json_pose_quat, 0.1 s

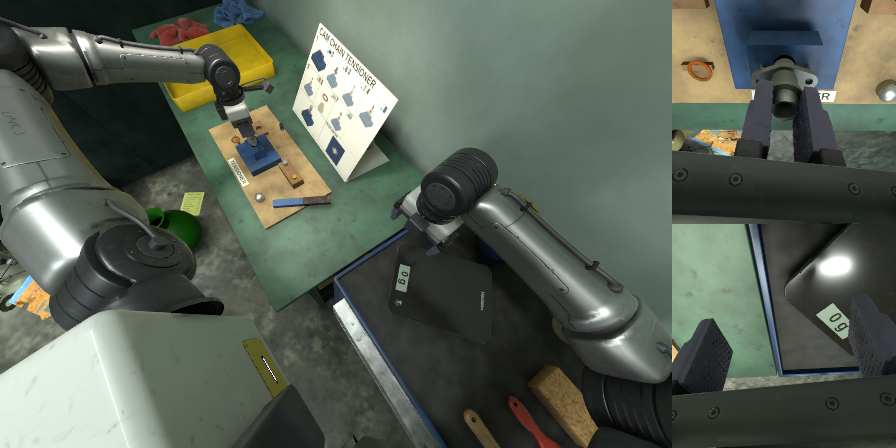R 442 79 201, 0 0 -100, 0 -100 0, 94. L 321 625 139, 0 0 -100, -27 -96 0, 20. Base. Camera 197 46 637, 25 31 -92, 78 -63 0
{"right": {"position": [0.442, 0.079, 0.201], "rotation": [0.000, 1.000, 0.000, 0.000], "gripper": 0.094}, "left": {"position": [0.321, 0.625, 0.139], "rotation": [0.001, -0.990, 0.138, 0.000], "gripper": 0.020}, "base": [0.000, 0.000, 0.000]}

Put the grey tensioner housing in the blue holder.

{"left": {"position": [0.321, 0.625, 0.137], "gripper": 0.015}}
